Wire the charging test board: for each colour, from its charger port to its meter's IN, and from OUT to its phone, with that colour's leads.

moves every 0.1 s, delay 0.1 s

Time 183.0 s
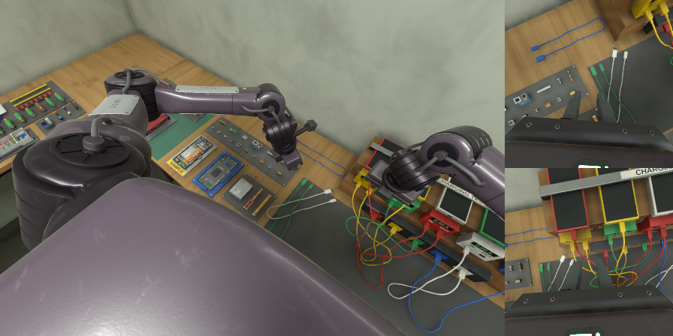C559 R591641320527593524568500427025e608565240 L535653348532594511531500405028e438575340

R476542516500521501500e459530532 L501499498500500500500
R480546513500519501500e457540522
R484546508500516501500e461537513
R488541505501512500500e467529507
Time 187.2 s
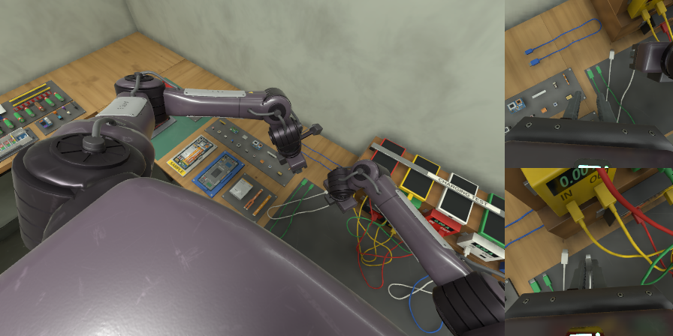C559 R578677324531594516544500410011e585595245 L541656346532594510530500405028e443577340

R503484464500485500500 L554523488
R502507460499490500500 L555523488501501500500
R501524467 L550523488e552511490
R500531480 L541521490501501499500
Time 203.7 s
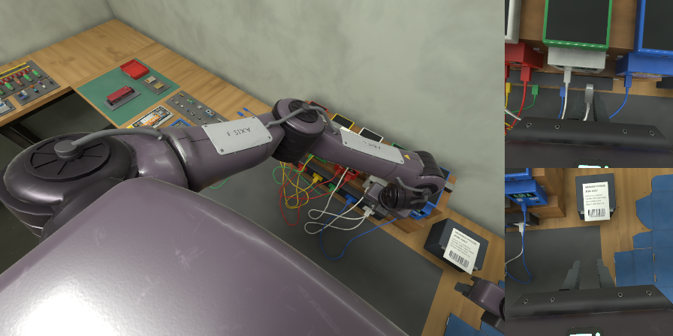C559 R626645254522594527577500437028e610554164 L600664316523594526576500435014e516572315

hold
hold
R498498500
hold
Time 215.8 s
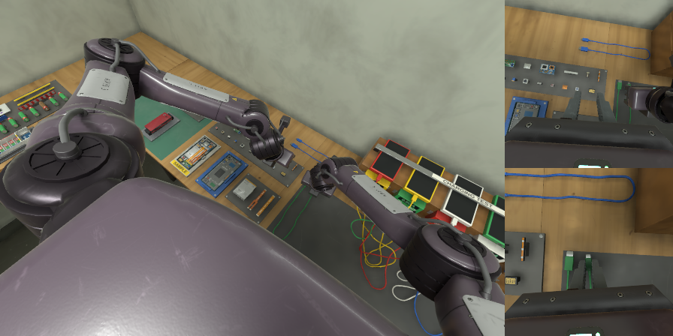C559 R563690343519594529584500446011e572586261 L526653356530587540580500440028e436561343

R503479495501498501500
R509462491500496500500e533480494
R511450487500493500500e539473492 L501499498
R514444484500492500500e540470487 L506502497
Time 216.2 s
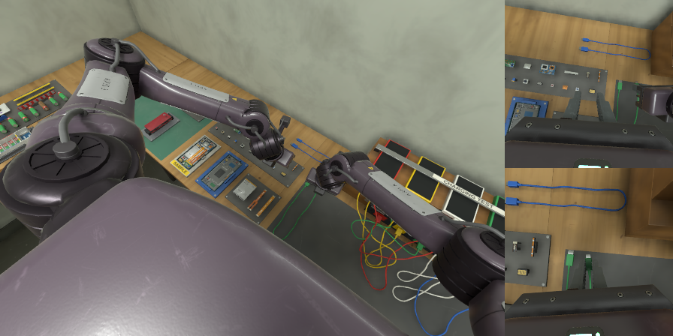C559 R565678341517594530587501450011e581581258 L526653355530587540580500440028e435561342

R516445481499490500500e537471483 L513506495500501500500
R521458477499487500500e536475477 L526513493500503500500
R525481474500485500500e532484473 L536520492501504500500
R522515478500487500500e519500478 L544523490501505500500
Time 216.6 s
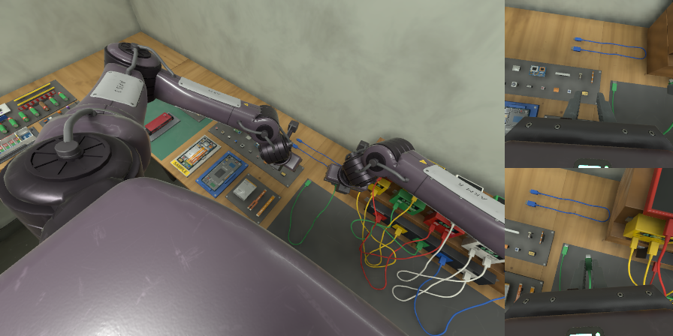C559 R573659332511594533594501466011e599569250 L534658354531587539578500438028e442564344

R516543483500490500500e505515486 L545525489500505500500
R509551488500493500500e496521494 L540523490500504500500
R505545492500495500500e492520498 L530520492500503500500
R502532495500497500500e492515501 L519515494500503499500
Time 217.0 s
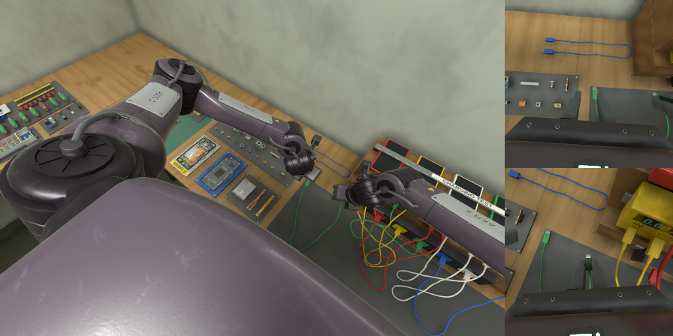C559 R578676326506594533598501480011e603573243 L551669350533587537574500433028e460572344

R501519496 L509511497
R500508498 L503506498
hold
R500499499
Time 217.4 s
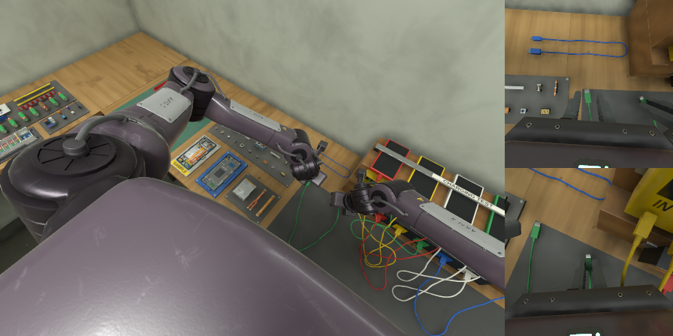C559 R579683325506594534598501481011e601578243 L556673349535586536573500431028e466575343

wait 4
L499498499
hold
L499499499
hold
hold
L499503499500498501500
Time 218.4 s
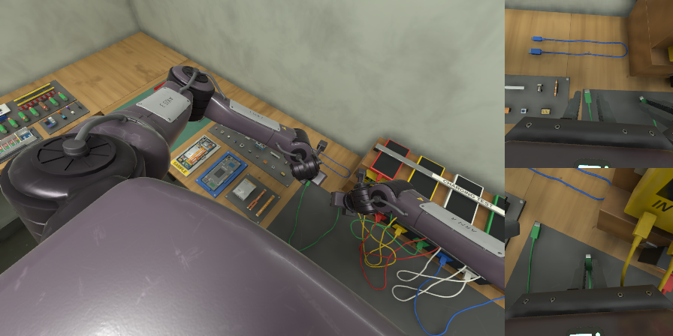C559 R579683325506594533598501481011e601578243 L556673349535586536573500431028e466575343

L499508499500495501500
L500513498500491500500
L500517498500489500500
L500520498500489500500e516514491
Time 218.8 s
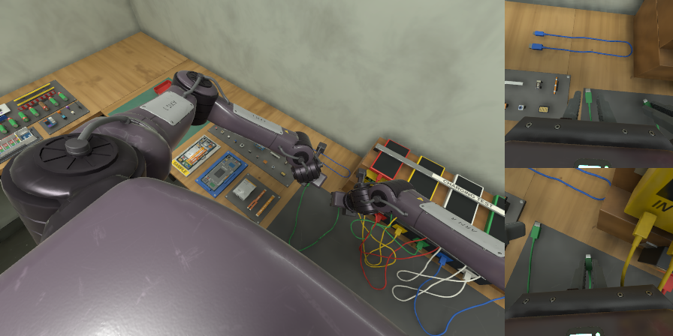C559 R579683325506594533598501481011e601578243 L555676349531587539578500437028e468578341

L499521498500490500500
L499519498501494500500
L499516498501497500500
L500512499500499500500
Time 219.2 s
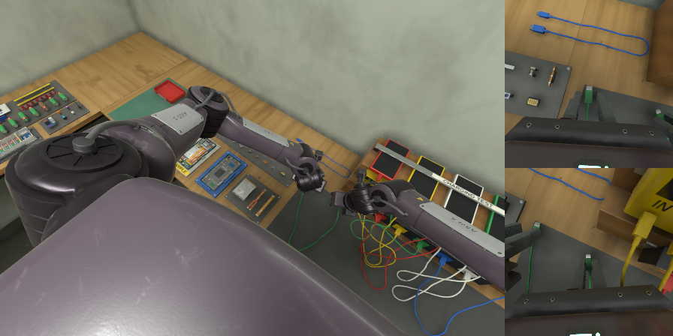C559 R579683325506594533598501481011e601577243 L555686349525587543586500449028e473584337

L500508499
hold
hold
hold
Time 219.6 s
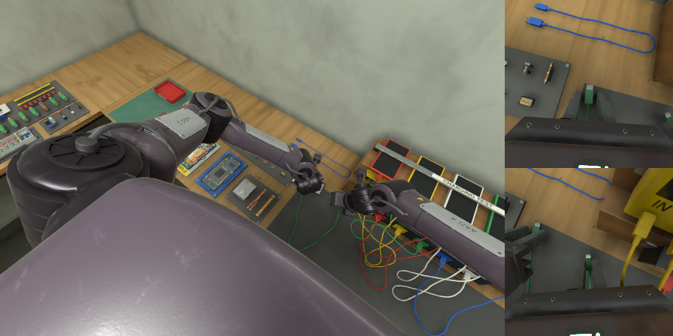C559 R579683325506594534598501481011e601578243 L556689349525587543586500450028e474586336

L499501499500500500472
hold
hold
hold
hold
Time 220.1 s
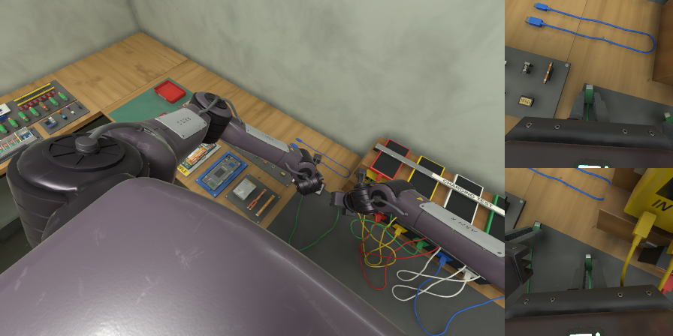C559 R579683325506594534598501481011e601578243 L556689349525587543586500450015e474586336

R499499500
hold
hold
hold
R500489498 L499491499
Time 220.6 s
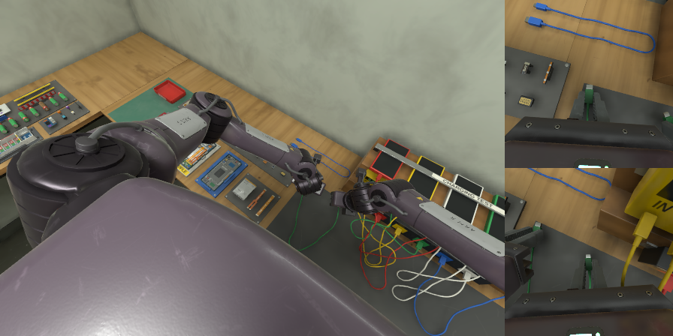C559 R579683326506594534598501481011e601578243 L556689349525587543586500450014e474586336

R501477497500500499500 L499478497e497491506
R503462494500501499500 L500461492502502499500e493485509
R505451489500503500500 L501450486503503498500e490485509
R508445484500505500500 L502446478505504497500e492487507
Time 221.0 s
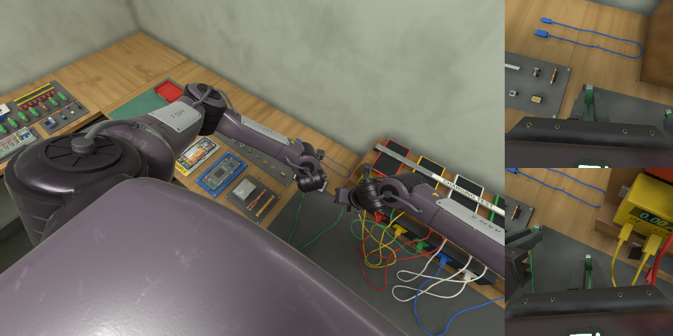C559 R580671323507594534598500480011e604573240 L555678346527586544585500448014e471582338

R511445480500506500500 L503448471507505497500e496491505
R514448475500508500500 L504450467508506496500e500495502
R518453469499510500500 L505454465508507495500e503499500
R522463463499513500500 L505461468507506495500e504507497
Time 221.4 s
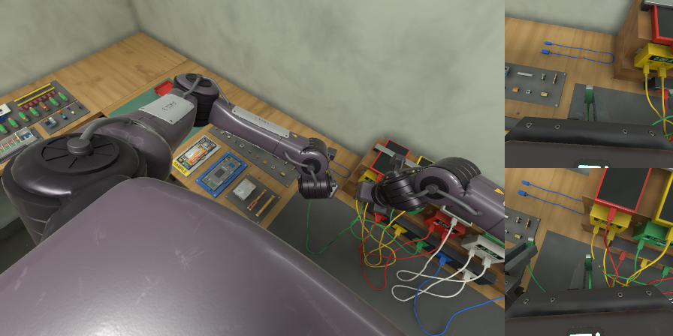C559 R585648315510594533595500470011e613562231 L557655334536579550581500441014e468578341

R525475457500515500500 L504468472506505496500e501517493
R526490454500516500500 L502478480504504497500e498516493
R526502453500516500500 L501487487503502498500e498511495
R522510459499514500500 L500493494502501498500e499504498
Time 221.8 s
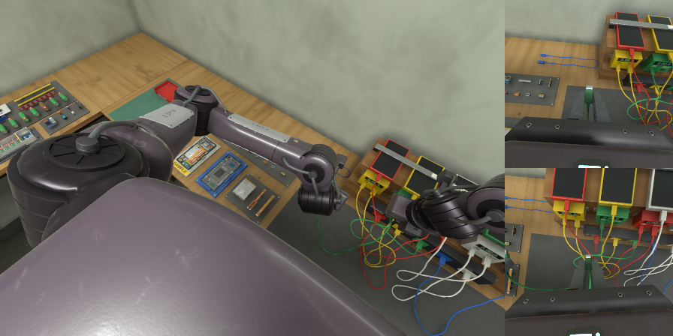C559 R596640296517594530586500449011e619556215 L558643325544573552576500435014e468583339

R518511468499512500500 Le500499501
R512508478500509500500
R507504487500505500500
R502502493
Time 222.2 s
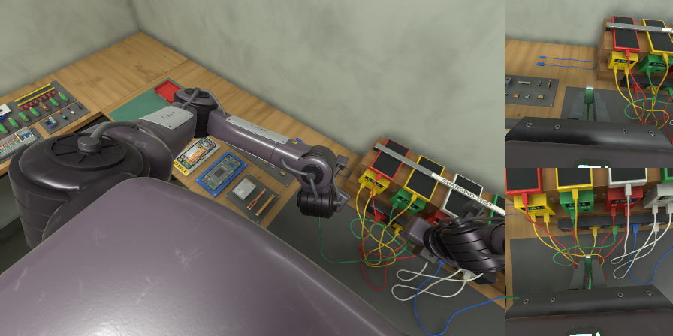C559 R604643284522594527577500436011e620557202 L559642324545572553576500435014e467584339

hold
R499499499
hold
hold
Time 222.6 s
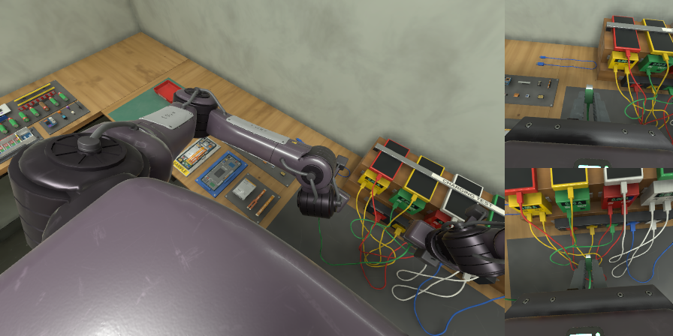C559 R604644283522594526576500436011e620557200 L559642324545572553576500435014e467584339

hold
R498499500
R498499501 L498500499
hold
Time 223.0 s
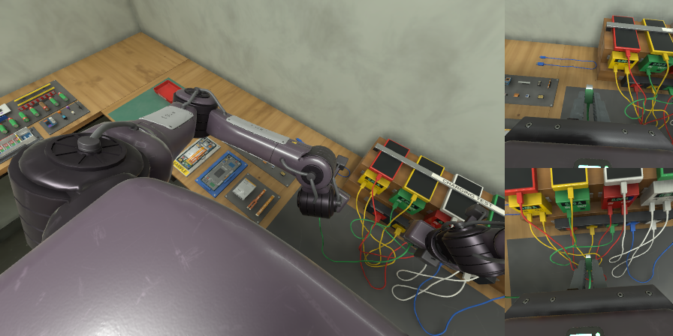C559 R604644283522594526577500436011e620557200 L559642324545572553576500435014e467584339

hold
hold
B500499500
B500494500
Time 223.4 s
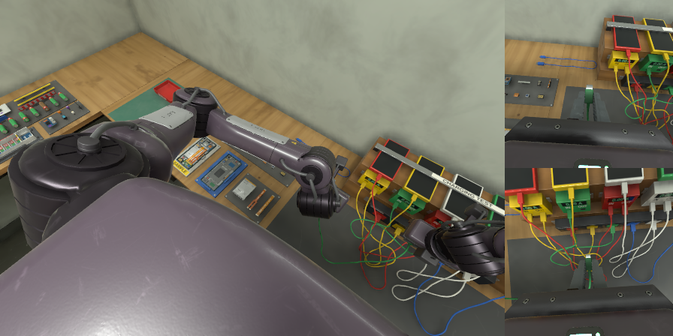C559 R604644283522594526576500436011e620557201 L558642324545572553576500435014e467584339

B500484500
L501498498500500501500 B500472500
L503498496 B501461500
B501453499
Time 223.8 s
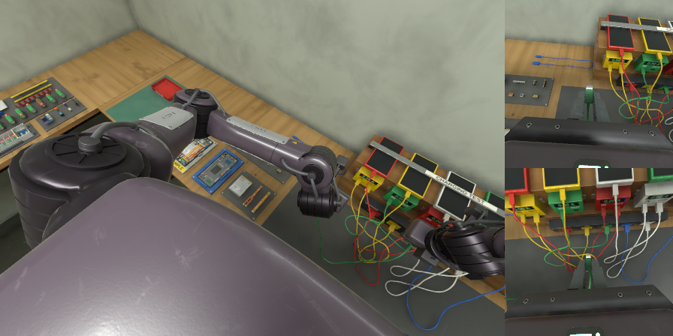C559 R605643282523594526577499436011e620557200 L559642323545572552576500435014e468585338

B501448499
B500446500
B500448500
B501453500
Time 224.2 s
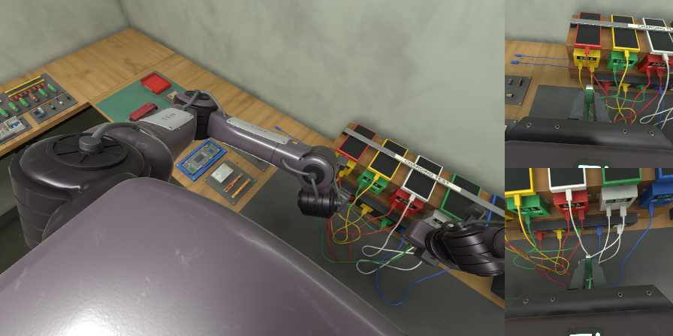C559 R604644283522594526576500436011e617557203 L558642324544572553576501435014e464585340

B501460500
B500468500
B500479500
B500491500
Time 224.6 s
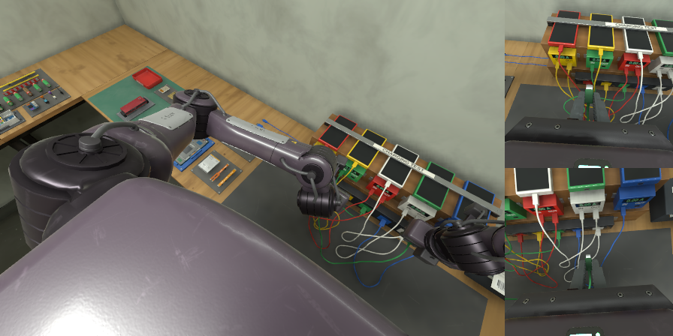C559 R603644284522594526577500436011e618557203 L558642324544572553576501435014e465585340

hold
hold
hold
hold
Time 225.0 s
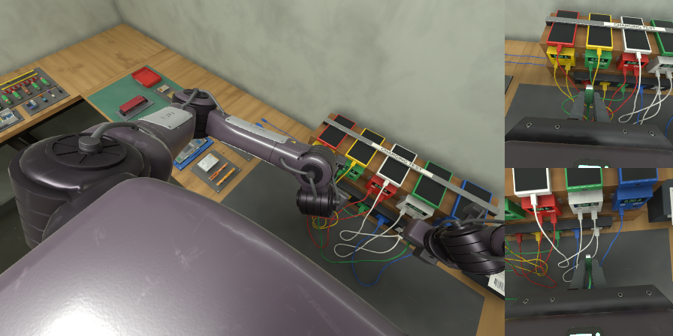C559 R604644283522594526577500436011e621557201 L558642324545572553576500435014e467585338

hold
hold
hold
hold
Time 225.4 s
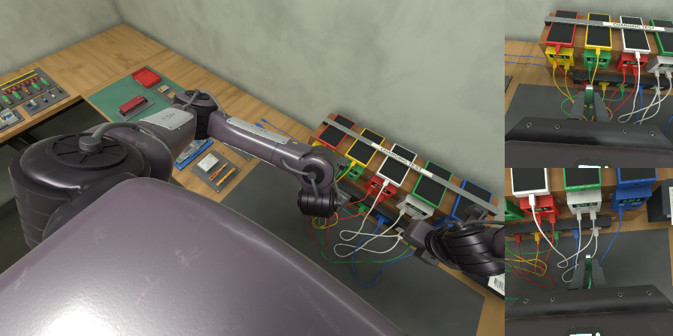C559 R604644283522594526577500436011e619557201 L558642324545572553576501435014e467585338

hold
hold
L507496499
L518494500499500500500
